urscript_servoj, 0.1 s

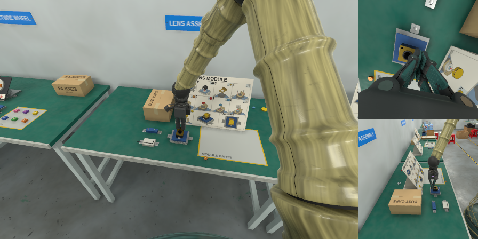R joints 133 5 9 102 -19 -33 -48, 752 -189 68, 0 0 -100, 91 -41 0, 2. Torso joints 610. Base. Camera 132 -21 667, 73 -19 -65, -25 -97 0
servoj([2.3211, 0.0959, 0.1495, 1.7839, -0.3240, -0.5711, -0.8379])
rq_move(251)
set_torso([0.610])
set_base([0.000, 0.000, 0.0000])

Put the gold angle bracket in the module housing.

rq_move(217)
